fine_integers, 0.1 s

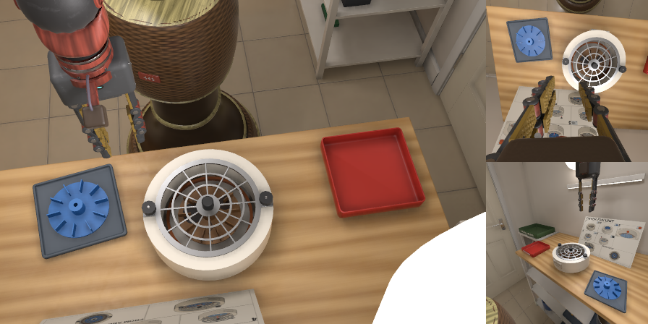R 616 181 384, 0 1 -100, -50 86 0, 40. Camera 942 459 1025, -45 -12 -88, -25 97 0
61615,18148,38402,-8161,30285,61,3963

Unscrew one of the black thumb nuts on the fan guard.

61573,18166,37884,-8161,30286,60,3963
